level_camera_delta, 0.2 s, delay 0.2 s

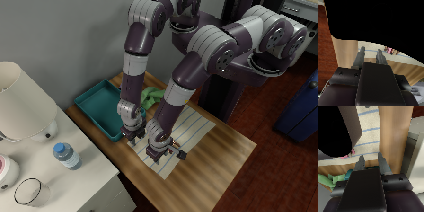R -106 724 372, 0 100 1, -68 1 -74, 40. L -9 732 295, 0 100 1, 68 -1 73, 36. Base. Camera 790, -2 80 60, 100 2 0

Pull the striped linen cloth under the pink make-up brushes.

R501530490499500500500 L491521484500500501504 B500500500
